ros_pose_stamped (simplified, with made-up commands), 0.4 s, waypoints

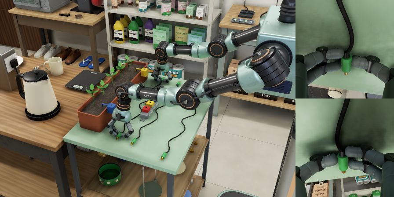R 670 -329 821, 11 -20 -97, 99 2 11, 12, tips 0 -18 129, 12 8 130, -12 12 131. L 664 212 821, 11 20 -97, -99 -2 -11, 12, tips 0 18 128, 12 -9 130, -12 -13 131. Base. Camera 32 1254 1827, 35 -76 -55, -91 -41 -2
right_pose: {position: {x: 0.6704, y: -0.3292, z: 0.8211}, orientation: {x: 0.701, y: 0.704, z: -0.031, w: 0.110}}
right_gripper: {position: 0.0116}
right_thumb: {thumb_x: 0.0000, thumb_y: -0.0184, thumb_z: 0.1286}
right_index: {index_x: 0.0115, index_y: 0.0083, index_z: 0.1300}
right_middle: {middle_x: -0.0115, middle_y: 0.0122, middle_z: 0.1307}
left_pose: {position: {x: 0.6643, y: 0.2121, z: 0.8208}, orientation: {x: -0.713, y: 0.692, z: 0.030, w: 0.109}}
left_gripper: {position: 0.0122}
left_thumb: {thumb_x: 0.0000, thumb_y: 0.0183, thumb_z: 0.1282}
left_index: {index_x: 0.0115, index_y: -0.0093, index_z: 0.1299}
left_middle: {middle_x: -0.0115, middle_y: -0.0126, middle_z: 0.1308}
base: {forward: 0.0000, left: 0.0000, turn_left: 0.000}

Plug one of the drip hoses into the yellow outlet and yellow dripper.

right_pose: {position: {x: 0.6713, y: -0.3269, z: 0.8317}, orientation: {x: 0.703, y: 0.702, z: -0.024, w: 0.108}}
right_gripper: {position: 0.0000}
right_thumb: {thumb_x: 0.0000, thumb_y: 0.0054, thumb_z: 0.1135}
right_index: {index_x: 0.0115, index_y: -0.0073, index_z: 0.1194}
right_middle: {middle_x: -0.0115, middle_y: -0.0076, middle_z: 0.1183}
left_pose: {position: {x: 0.6628, y: 0.2093, z: 0.8292}, orientation: {x: -0.715, y: 0.692, z: 0.023, w: 0.101}}
left_gripper: {position: 0.0000}
left_thumb: {thumb_x: 0.0000, thumb_y: -0.0055, thumb_z: 0.1138}
left_index: {index_x: 0.0115, index_y: 0.0079, index_z: 0.1193}
left_middle: {middle_x: -0.0115, middle_y: 0.0083, middle_z: 0.1181}
base: {forward: -0.0001, left: -0.0001, turn_left: 0.000}
